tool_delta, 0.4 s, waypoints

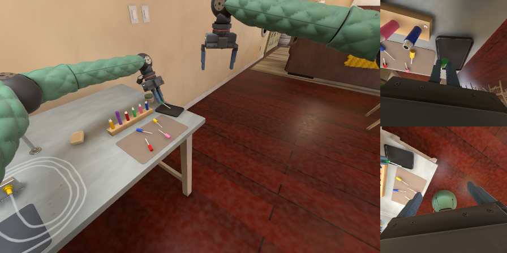R 115 210 675, 0 100 0, 100 0 8, 110. L -164 425 771, 36 90 -26, 60 0 80, 14. Camera 495, 0 62 78, 100 0 0

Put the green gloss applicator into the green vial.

R500500500500500500500 L493451460501550502493
